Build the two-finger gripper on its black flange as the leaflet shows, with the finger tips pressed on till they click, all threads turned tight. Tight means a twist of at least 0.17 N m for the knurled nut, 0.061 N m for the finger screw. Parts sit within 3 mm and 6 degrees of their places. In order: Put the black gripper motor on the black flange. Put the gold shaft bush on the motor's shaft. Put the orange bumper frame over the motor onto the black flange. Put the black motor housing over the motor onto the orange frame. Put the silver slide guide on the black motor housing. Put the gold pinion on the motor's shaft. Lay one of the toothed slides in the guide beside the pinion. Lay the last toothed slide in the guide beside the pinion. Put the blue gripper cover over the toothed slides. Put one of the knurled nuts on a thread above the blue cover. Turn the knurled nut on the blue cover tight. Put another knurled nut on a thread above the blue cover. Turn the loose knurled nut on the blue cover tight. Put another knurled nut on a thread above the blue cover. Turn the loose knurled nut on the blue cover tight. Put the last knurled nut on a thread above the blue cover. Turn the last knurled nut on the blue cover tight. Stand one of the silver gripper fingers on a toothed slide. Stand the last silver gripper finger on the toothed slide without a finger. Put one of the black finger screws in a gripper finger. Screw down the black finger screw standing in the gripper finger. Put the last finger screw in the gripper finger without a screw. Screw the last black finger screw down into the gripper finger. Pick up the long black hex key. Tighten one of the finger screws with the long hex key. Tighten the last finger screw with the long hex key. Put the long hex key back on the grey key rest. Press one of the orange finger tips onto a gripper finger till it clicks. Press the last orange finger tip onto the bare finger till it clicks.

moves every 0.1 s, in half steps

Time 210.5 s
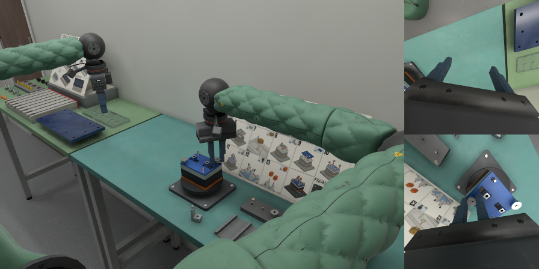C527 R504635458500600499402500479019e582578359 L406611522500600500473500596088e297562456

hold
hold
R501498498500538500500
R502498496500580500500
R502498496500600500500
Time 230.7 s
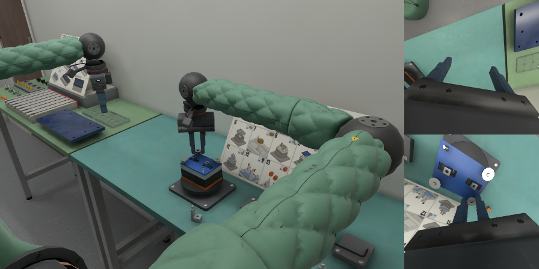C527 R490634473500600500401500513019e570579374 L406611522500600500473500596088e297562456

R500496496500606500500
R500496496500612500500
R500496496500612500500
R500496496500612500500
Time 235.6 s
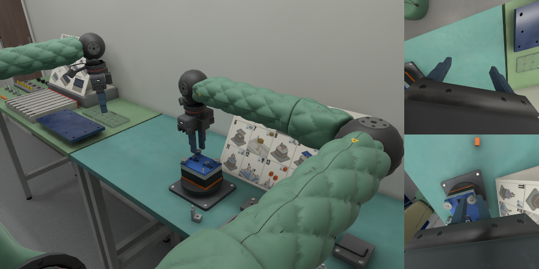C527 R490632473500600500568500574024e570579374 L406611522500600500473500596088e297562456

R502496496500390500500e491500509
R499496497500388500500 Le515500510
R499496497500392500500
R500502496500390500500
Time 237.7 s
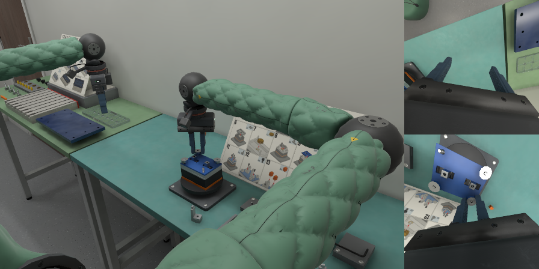C527 R490634472500600499403500523019e569578374 L406611522500600500473500596088e297563456

R502498496500610500500
R502498496500610500500
R501498498501610498500
R501498498501612498500
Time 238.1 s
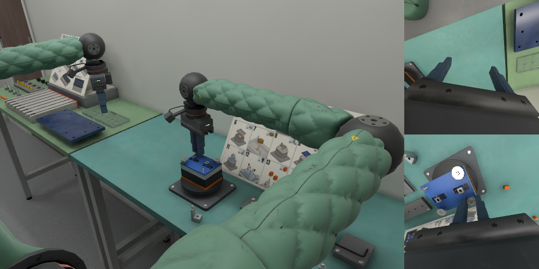C527 R490634472500600500450500587019e570578374 L406611522500600500473500596088e297561456

R501498498500612500500
R501498498500610500500
R501498498500610500500
R501498498500612500500
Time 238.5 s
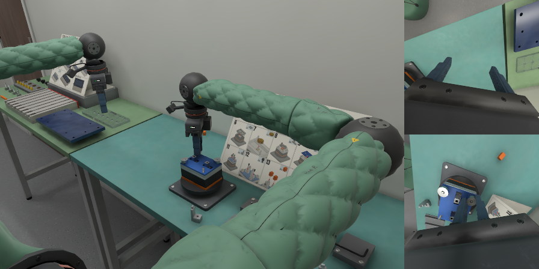C527 R490634472500600500530500595019e570579374 L406611522500600500473500596088e297561456

R501498498500612500500
R501498498500610500500
R501498498500610500500
R501498498500610500500
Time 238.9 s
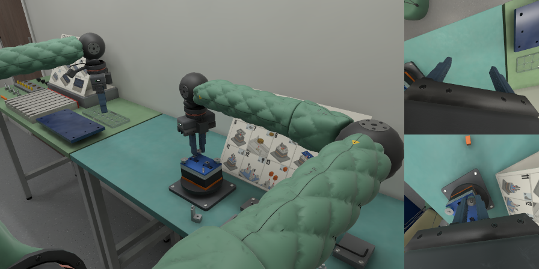C527 R490634472499600500591500541019e570580373 L406611522500600500473500596088e297561456

R501498498500610500500
R501498498500610500500
R501498498500612500500
R501498498500610500500
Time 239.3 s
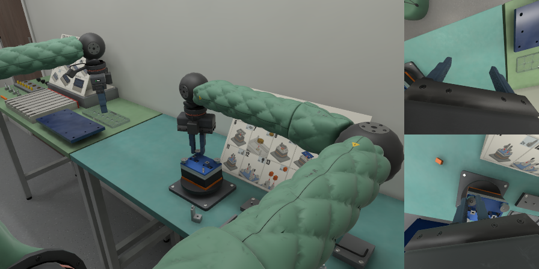C527 R490634472500600500592501461019e570582373 L406611522500600500473500596088e297561456

R501498498500612500500
R501498498500610500500
R501498498500610500500e489504512
R501498498500612500500
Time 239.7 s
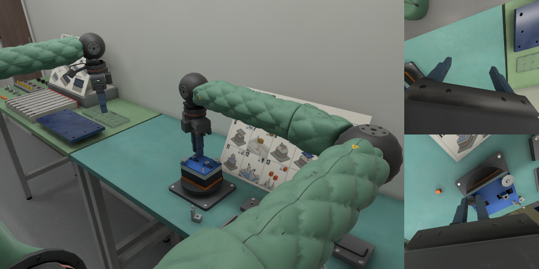C527 R490634472500600500544501410019e570582374 L406611522500600500473500596088e297562456

R501498498500612500500
R501498498500604500500
R501498498500586500500
R501498498500558500500
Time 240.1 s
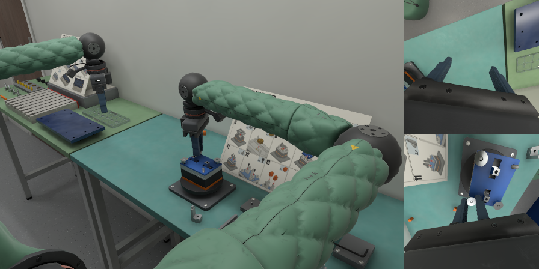C527 R490634472500600500466500406019e570583374 L406611522500600500473500596088e297562456

R502498496500532500500
hold
hold
hold
R501498498500498500510
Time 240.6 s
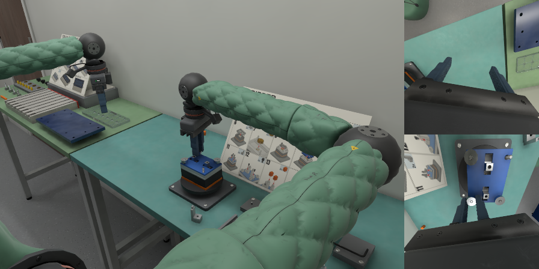C527 R490634472500600500447500415019e570584374 L406611522500600500473500596088e297562456

R501498498500500500505
hold
hold
R500494496500478500500
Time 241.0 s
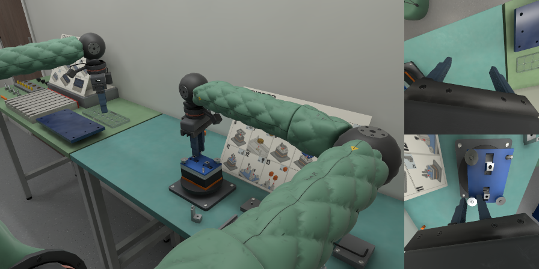C527 R490635473500600500449500414024e569584374 L406611522500600500473500596088e297562456

R500490496500444500500
R500486496500414500500
R499486497500400500500
R501490498500394500500
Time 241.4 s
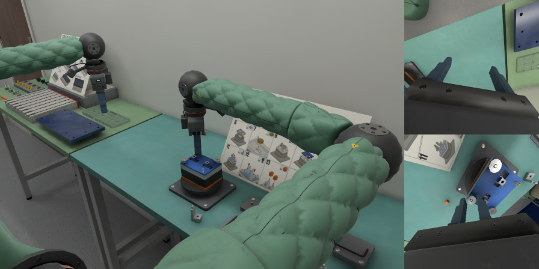C527 R490632472500600500512500401024e570582374 L406611522500600500473500596088e297562456

R501494498500388500500
R501496498500390500500
R501496498500390500500
R502496496502388501500
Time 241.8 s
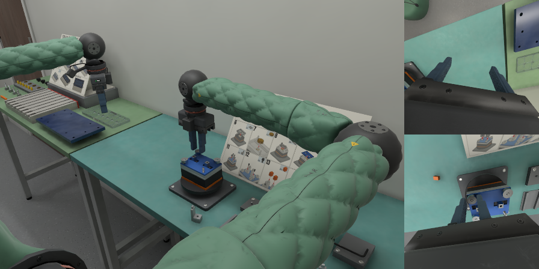C527 R490632473500600500580500441024e569581374 L406611522500600500473500596088e297562456

R500496496502388501500
R500498496500388500500e490498510
R499498497500388500500 Le512500507
R501498498500388500500e490500510
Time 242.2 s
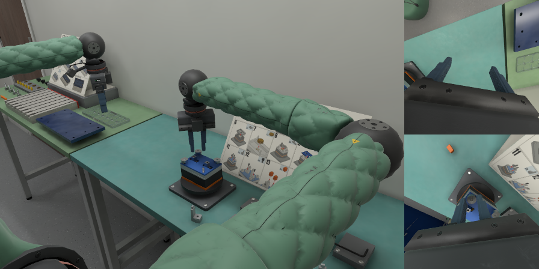C527 R490633472500600500598500521024e570580374 L406611522500600500473500596088e297560456

R502500496500388500500 Le516512509
R501492498502390501500e494498506
R500502496500390500500
R499492497500390500500
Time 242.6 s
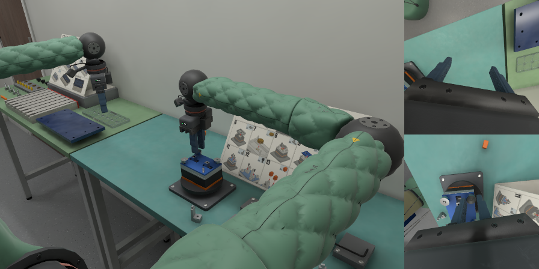C527 R490632473500600500551500586024e570579374 L406611522500600500473500596088e297561456

R500498496500390500500
R501496498500388500500
R501496498500388500500
R499498497499390502500
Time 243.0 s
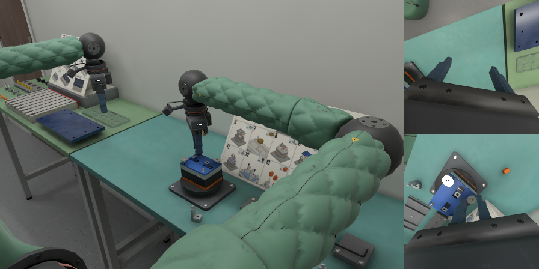C527 R490632473500600500481500598024e570579374 L406611522500600500473500596088e297561456

R500498496499390502500
R500498496500390500500
R502502496500390500500
R501506498500388500500
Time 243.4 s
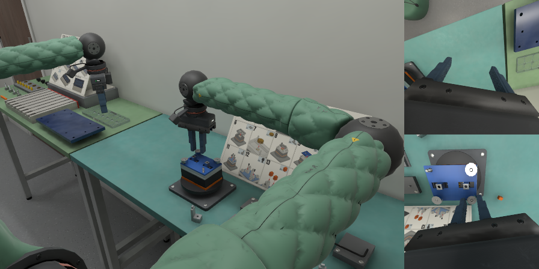C527 R490633472500600499410500543024e570579374 L406611522500600500473500596088e297561456

R501508498502388501500
R499504497502404501500
R500500496500428500500
R499496497500454500476
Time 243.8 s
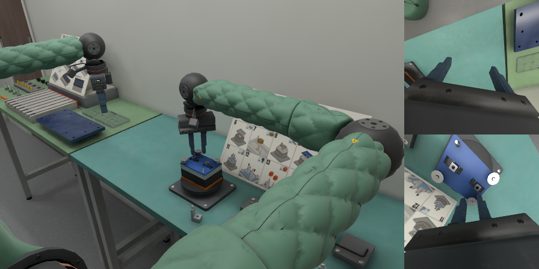C527 R490634472500600500402500481024e570580374 L406611522500600500473500596088e297561456

R501496498500482500500
hold
hold
hold
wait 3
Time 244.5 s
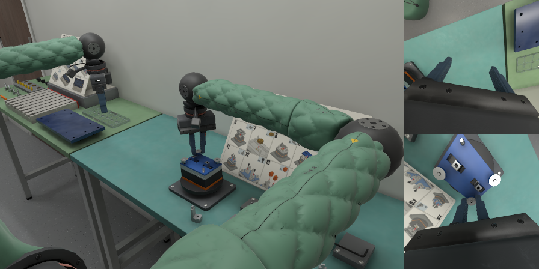C527 R490634473500600500403500477019e570580374 L406611522500600500473500596088e297561456

R502498496500536500500
R502498496500574500500
R502498496500598500500e492502510
R502498496500606500500 Le512506507
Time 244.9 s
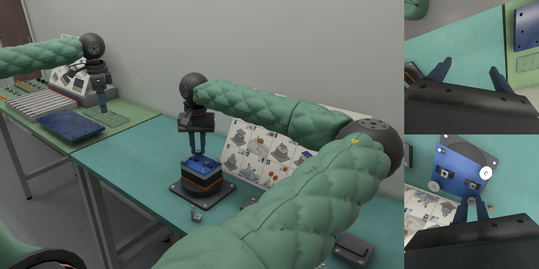C527 R490634473500600500401500512019e570579374 L406611522500600500473500596088e297562456

R500498496500612500500e490510510
R500498496500612500500 Le513500509
R500498496500612500500
R499498497500612500500
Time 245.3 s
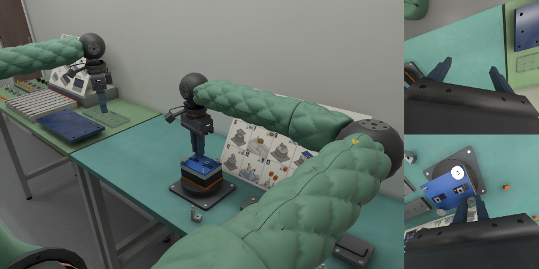C527 R490634472500600500450500587019e570580373 L406611522500600500473500596088e297562456

R499498497500612500500
R499498497500612500500
R499498497500608500500e489506512
R501498498500612500500
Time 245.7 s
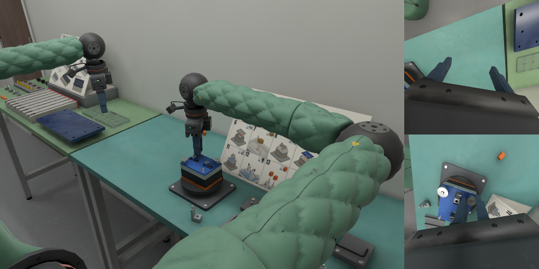C527 R490634472500600500530500595019e570581373 L406611522500600500473500596088e297562456

R501498498500610500500
R501498498500612500500
R501498498500612500500
R501498498500610500500
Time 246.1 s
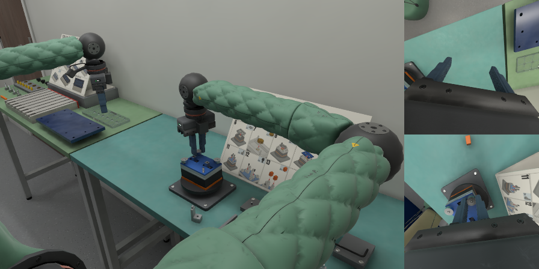C527 R490634472500600500586500551019e570582374 L406611522500600500473500596088e297562456

R501498498500612500500
R501498498500610500500e490508510
R501498498500612500500
R501498498500612500500
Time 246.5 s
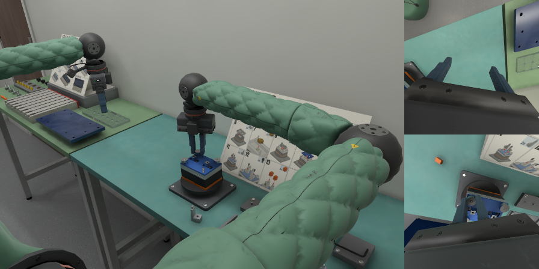C527 R490634472500600500592500462019e570583374 L406611522500600500473500596088e297562456

R501498498500612500500
R501498498500610500500
R501498498500612500500
R503498499500612500500e490508510
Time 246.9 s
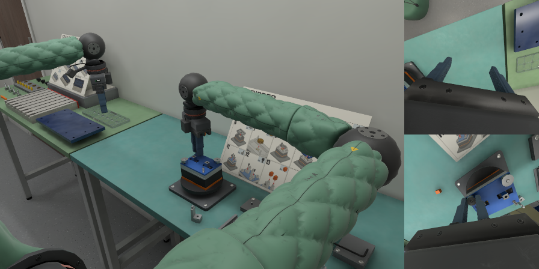C527 R490634472500600500543500410019e569584374 L406611522500600500473500596088e297562456

R503498499500610500500
R502498496500606500500
R502498496500588500500
R502498496500560500500
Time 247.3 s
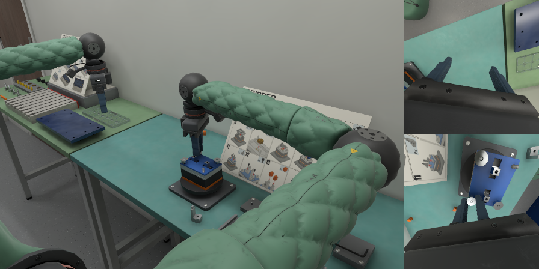C527 R490634472500600500460500408019e569585374 L406611522500600500473500596088e297562456

R502498496500530500500
R502498496500510500500
hold
hold
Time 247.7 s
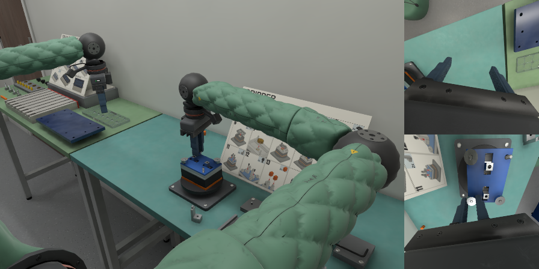C527 R490634472500600500448500415019e569586374 L406611522500600500473500596088e297562456

R502498496500498500510
R502498496500498500505
hold
hold
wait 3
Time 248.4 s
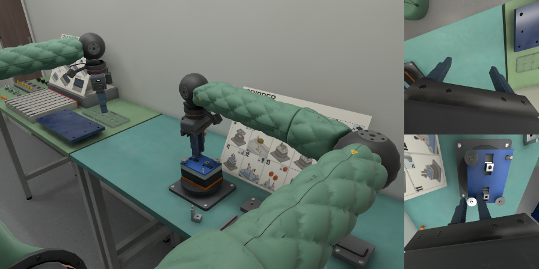C527 R490635472500600500448500415024e569586374 L406611522500600500473500596088e297562456

hold
R499496497500494500500
R499492497500464500500
R501488498500428500500
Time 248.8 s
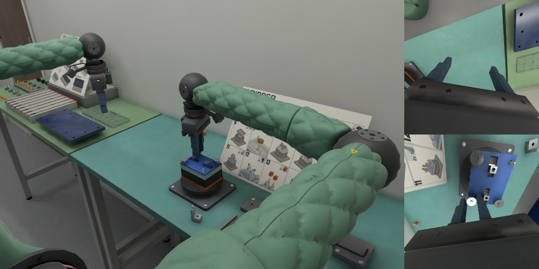C527 R490634472500600500465500406024e569585374 L406611522500600500473500596088e297562456

R501486498500404500500
R502488496500396500500
R500492496502390501500
R499496497502388501500
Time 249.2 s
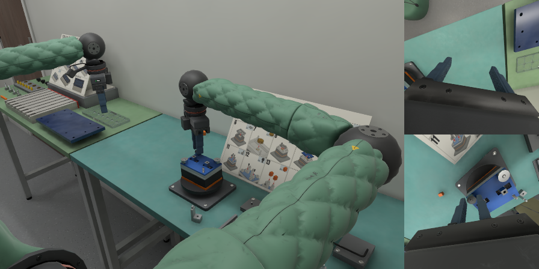C527 R490632472500600500541500409024e569583374 L406611522500600500473500596088e297562456

R501498498500390500500
R501498498500388500500e493492508
R500496496500390500500 Le514500508
R500494496502388501500
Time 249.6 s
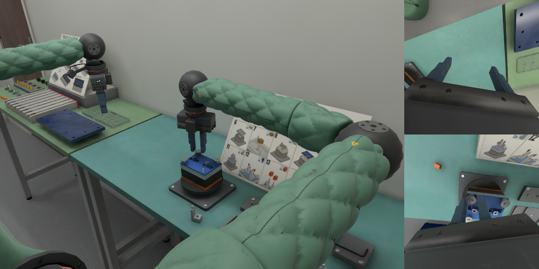C527 R490633472500600500591500459024e570581374 L406611522500600500473500596088e297562456

R499496497502390501500
R502500496500390500500
R501496498500388500500
R501496498500388500500
